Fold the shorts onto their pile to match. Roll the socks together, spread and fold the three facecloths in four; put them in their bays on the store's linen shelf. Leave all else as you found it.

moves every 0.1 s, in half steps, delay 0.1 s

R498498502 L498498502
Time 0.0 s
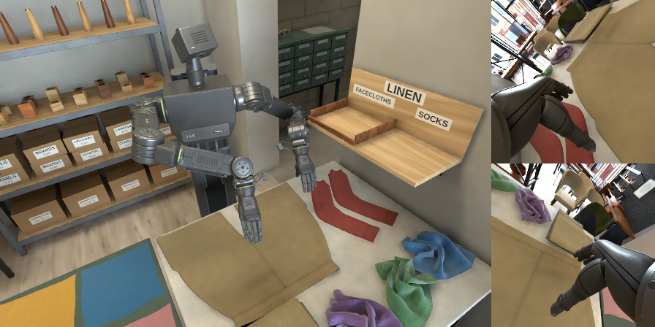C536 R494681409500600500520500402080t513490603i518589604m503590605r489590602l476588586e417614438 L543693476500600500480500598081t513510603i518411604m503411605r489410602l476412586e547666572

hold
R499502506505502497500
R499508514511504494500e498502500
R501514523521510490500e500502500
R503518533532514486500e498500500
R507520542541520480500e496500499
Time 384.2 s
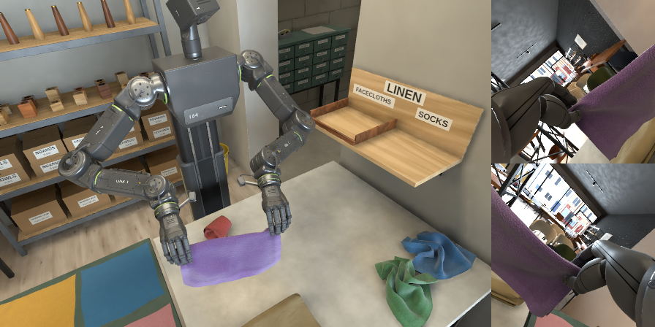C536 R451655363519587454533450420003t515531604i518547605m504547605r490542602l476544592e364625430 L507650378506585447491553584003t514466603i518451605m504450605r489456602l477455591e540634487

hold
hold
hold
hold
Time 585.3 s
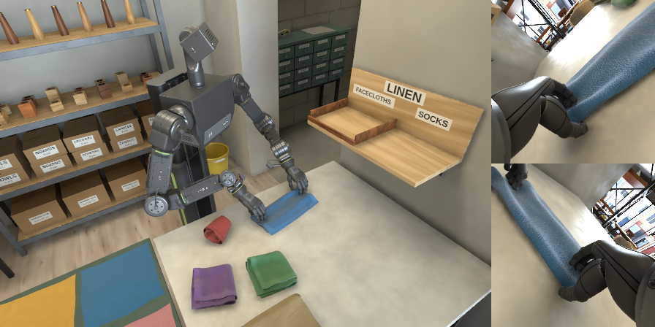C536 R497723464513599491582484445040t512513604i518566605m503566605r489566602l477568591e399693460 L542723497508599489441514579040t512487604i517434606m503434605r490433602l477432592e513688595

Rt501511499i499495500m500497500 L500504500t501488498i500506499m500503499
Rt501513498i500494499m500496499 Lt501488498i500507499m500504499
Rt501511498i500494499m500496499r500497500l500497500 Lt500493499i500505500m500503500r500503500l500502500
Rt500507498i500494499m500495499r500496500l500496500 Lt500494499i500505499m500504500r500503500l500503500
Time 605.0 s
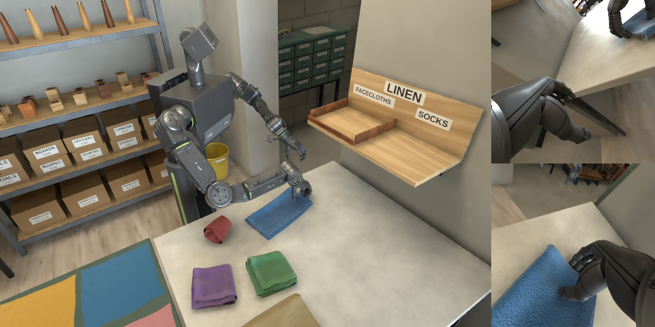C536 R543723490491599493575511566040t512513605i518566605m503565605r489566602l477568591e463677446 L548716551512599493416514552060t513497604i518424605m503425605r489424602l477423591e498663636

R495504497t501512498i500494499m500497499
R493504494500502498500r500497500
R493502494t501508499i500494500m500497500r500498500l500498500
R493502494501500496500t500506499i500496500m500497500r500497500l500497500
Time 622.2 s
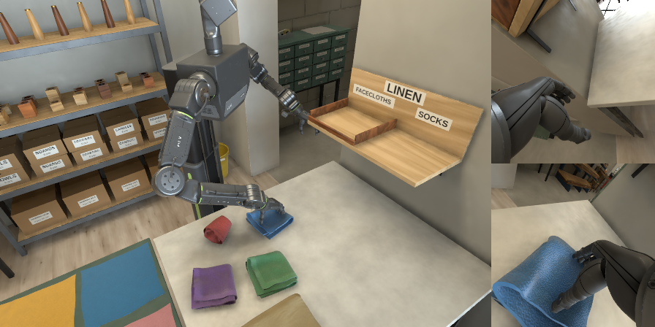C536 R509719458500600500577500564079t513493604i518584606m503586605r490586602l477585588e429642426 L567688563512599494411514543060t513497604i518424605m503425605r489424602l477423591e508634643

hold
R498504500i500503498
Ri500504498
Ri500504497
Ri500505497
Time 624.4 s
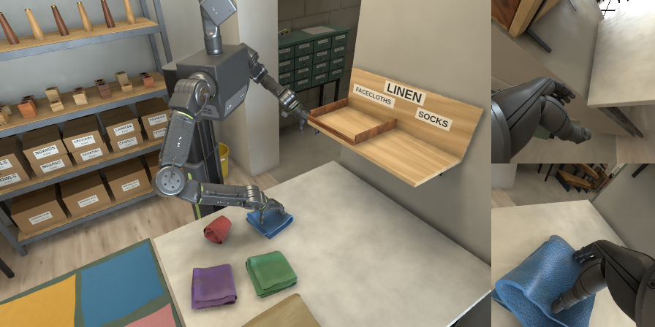C536 R509720458500600500577500564080t513493604i518586605m503586606r489586602l477585588e429642426 L567688563512599494411514543060t513497604i518424605m503425605r489424602l477423591e508634643

hold
R498504500t499501500m500499500
hold
Ri500498500r500499500
Rm500499500
hold
Ri501501499
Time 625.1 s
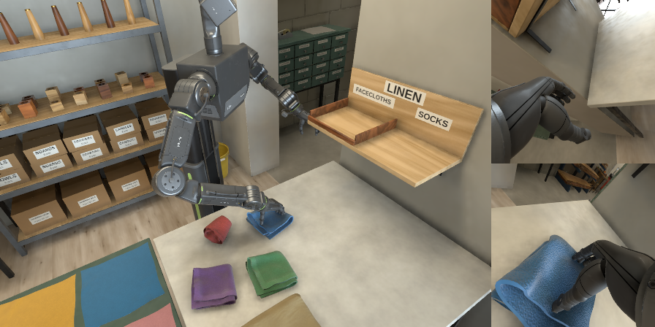C536 R509720458500600500577500564078t512493604i517581607m503585605r489586602l477585588e429642426 L567688563512599494411514543060t513497604i518424605m503425605r489424602l477423591e508634643

Rt500502501r500497500l500499501
R498504500t501507501m500499500r500495500l500497502
Rt501512502i500501500m500497500
Rt500512502i500499500
Rt500509501m500497500r500498500l500499500
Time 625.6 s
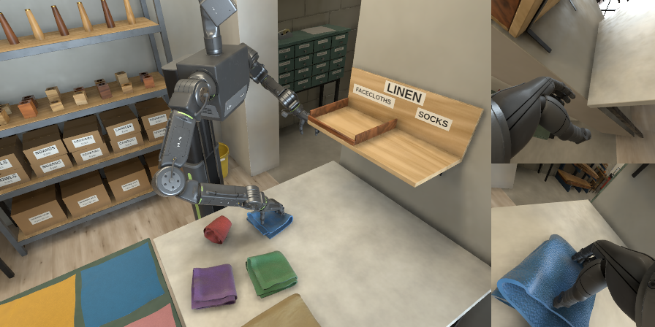C536 R509720458500600500577500564069t513501606i518582606m503584605r489582602l477581590e429642426 L567688563512599494411514543060t513497604i518424605m503425605r489424602l477423591e508634643

hold
Rt500505500m500498501r500498500
Rt500504500i500497501m500497501r500498500l499501500
Rt500504500
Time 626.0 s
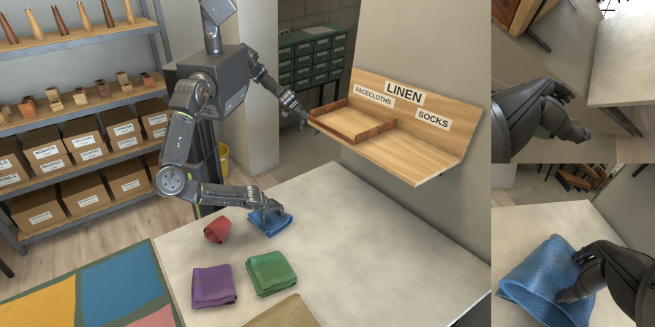C536 R509720458500600500577500564063t512506606i518582606m503582605r489580602l477578591e429642426 L567688563512599494411514543060t513497604i518424605m503425605r489424602l477423591e508634643

hold
hold
Ri500498500
R498504500r500499500
hold
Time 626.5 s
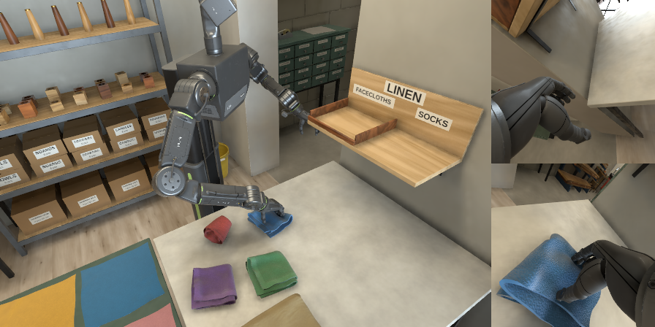C536 R509720458500600500577500564060t512507606i517580607m503581606r490579602l476579590e429642426 L567688563512599494411514543060t513497604i518424605m503425605r489424602l477423591e508634643

Ri500498500m500498500r500498500l500499500
Rt500503500i500497500
hold
hold
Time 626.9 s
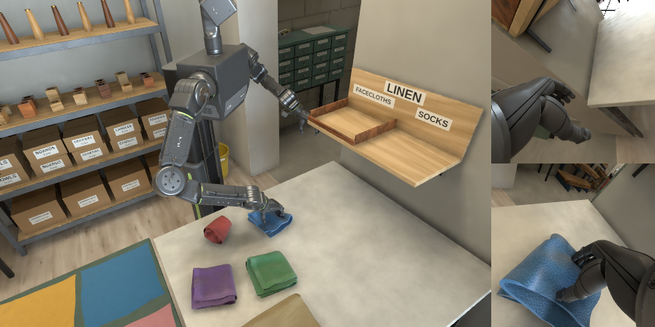C536 R509720458500600500577500564058t512508606i517579606m503579605r490578602l476578590e429642427 L567688563512599494411514543060t513497604i518424605m503425605r489424602l477423591e508634643

Ri500497500r500499500
Rt501503499m500498500
hold
Rt500504499i500496500m500497500r500498500l500499501
Rt500505499i500494500m500496500r500495500l500496502
Rt500506499i500493500m500495500r500494500l501495501
Rt500507499i500493500m500494500r500494500l501494501
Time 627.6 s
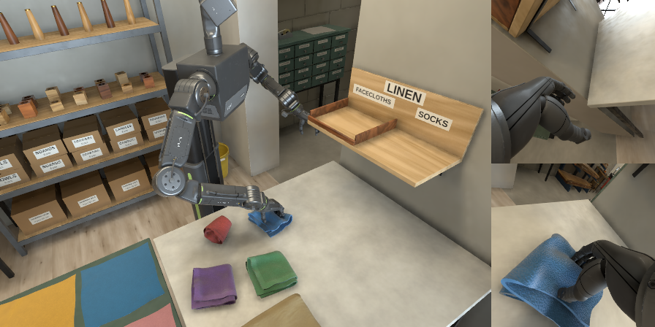C536 R509720458500600500577500564052t513512605i517577606m503577605r490575602l476576591e429642427 L567688563512599494411514543060t513497604i518424605m503425605r489424602l477423591e508634643

Rt500507499i500493500m500494500r500494500l500495500
Ri500493500m500494500r500495501l500496500
Rt501506500i500493500m500494500r500494500l500496500
Rt500503500r500495500l500496500
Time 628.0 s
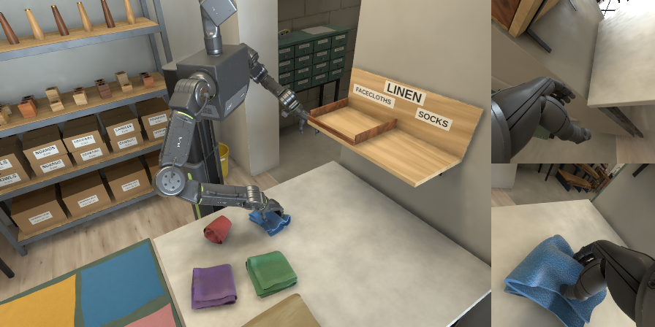C536 R509720458500600500577500564039t513518604i518569606m503569605r490568602l477569592e429642427 L567688563512599494411514543060t513497604i518424605m503425605r489424602l477423591e508634643

Rt500501500m500496500r500495500l500495500
Rm500497500r500495500l500495500
Rm500497500
Rt500499500
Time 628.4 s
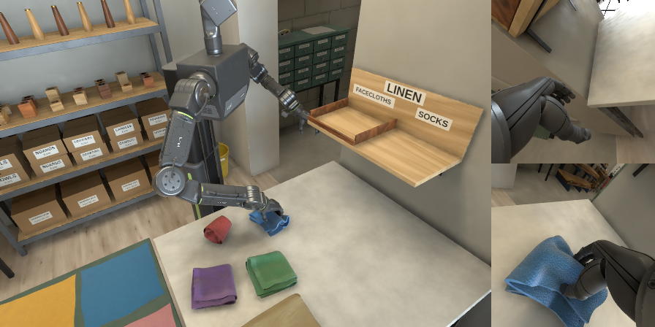C536 R509720458500600500577500564035t513518604i517567606m503565605r490562602l477563592e429642427 L567688563512599494411514543060t513497604i518424605m503425605r489424602l477423591e508634643

Rr500498500l500499500
Rl500499500
hold
R498502500
Rt500498501r500501500l500502500
R498504500t500500501i500496500m500497500
Rt500504500i500497500m500499500r500498500l500499500
R498502500t501512498i500493499m500496499
R498502500t501517496i500491498m500495499r500497500l500497500
Rt501517495i500490498m500494499r500497500l500497500
Rt501514495i500491498m500494499r500497500l500497500
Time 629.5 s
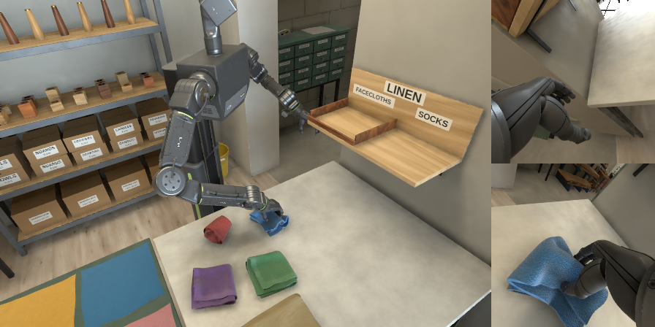C536 R509721458500600500577500564026t513524604i517562605m504562605r490560602l477561592e429642427 L567688563512599494411514543060t513497604i518424605m503425605r489424602l477423591e508634643

Rt501512496i500492499r500496500l500497500
Ri500492499m500495499
R498504500t501511497
Rt501512496i500492498r500497500l500498500
R498502500t501513496m500495499
Ri500492498r500497500
R498502500
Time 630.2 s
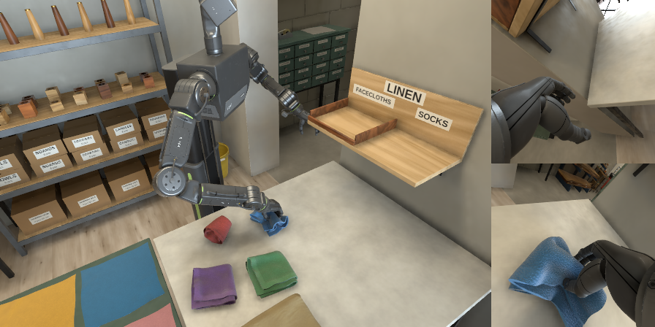C536 R509721458500600500577500564018t513527603i518558605m503558605r490556603l477555592e429642427 L567688563512599494411514543060t513497604i518424605m503425605r489424602l477423591e508634643

Ri500492498l500499500
Rt501513496r500497499
hold
hold
hold
R498504500
hold
hold
R498502500
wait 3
R496496499
R496490499
R498482500
R498476500
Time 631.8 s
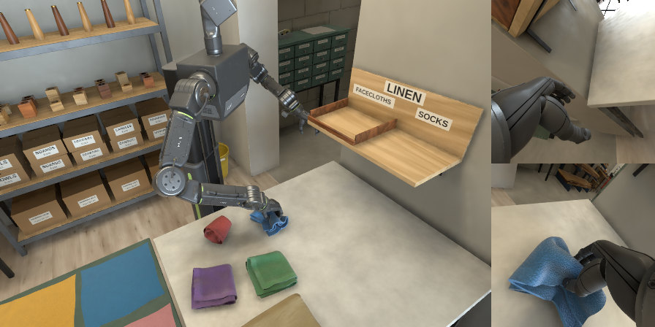C536 R509720458500600500577500564017t513528603i518558605m503557605r490555602l477555592e429642426 L567688563512599494411514543060t513497604i518424605m503425605r489424602l477423591e508634643

R498470500
R498468502i499492498
R498468502t501514495m500496499
R500468502l500499500
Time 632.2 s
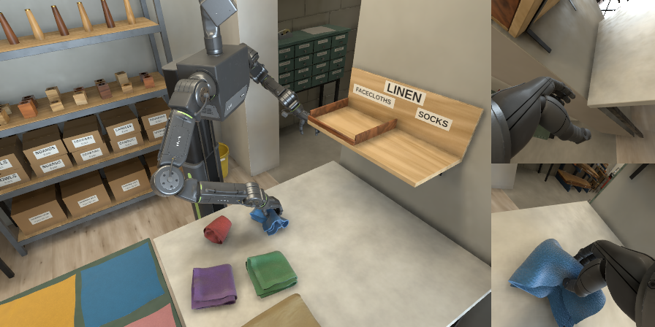C536 R509716458500600500577500564017t513528603i517558605m503557605r490555602l477555592e428639425 L567688563512599494411514543060t513497604i518424605m503425605r489424602l477423591e508634643

R500468500
R500468500
R498474500
R498480502500500498500m500496499
